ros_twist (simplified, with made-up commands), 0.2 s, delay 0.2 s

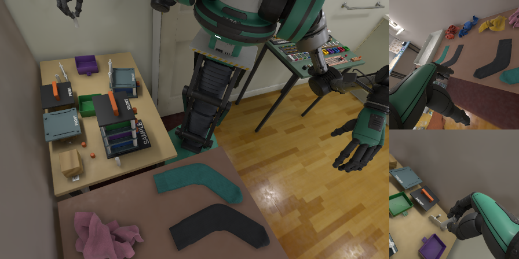R 160 -602 1138, 6 -2 -100, 88 -48 6, 6, tips 15 36 124, 24 56 125, 6 57 125, -10 42 56, -22 42 51. L 380 431 1168, 0 0 -100, -100 0 0, 96, tips 15 12 123, 21 -106 124, 4 -106 126, -13 -107 122, -28 -104 102. Base. Camera 825 50 1599, -60 -5 -80, -32 93 18

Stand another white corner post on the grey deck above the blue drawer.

right_twist: {linear: {x: -0.100, y: 0.039, z: -0.019}, angular: {x: 0.00, y: -0.03, z: 0.72}}
right_gripper: {position: 0.000}
right_thumb: {thumb_x: 0.000, thumb_y: 0.000, thumb_z: 0.000}
right_index: {index_x: 0.000, index_y: 0.000, index_z: 0.000}
right_middle: {middle_x: 0.000, middle_y: 0.000, middle_z: 0.000}
right_ring: {ring_x: 0.000, ring_y: 0.000, ring_z: 0.000}
right_little: {little_x: 0.000, little_y: 0.000, little_z: 0.000}
left_twist: {linear: {x: 0.000, y: 0.000, z: 0.000}, angular: {x: 0.00, y: 0.00, z: 0.00}}
left_gripper: {position: 0.096}
left_thumb: {thumb_x: 0.000, thumb_y: 0.000, thumb_z: 0.000}
left_index: {index_x: 0.000, index_y: 0.000, index_z: 0.000}
left_middle: {middle_x: 0.000, middle_y: 0.000, middle_z: 0.000}
left_ring: {ring_x: 0.000, ring_y: 0.000, ring_z: 0.000}
left_little: {little_x: 0.000, little_y: 0.000, little_z: 0.000}
cmd_vel: {linear: {x: 0.000, y: 0.000}, angular: {z: 0.00}}
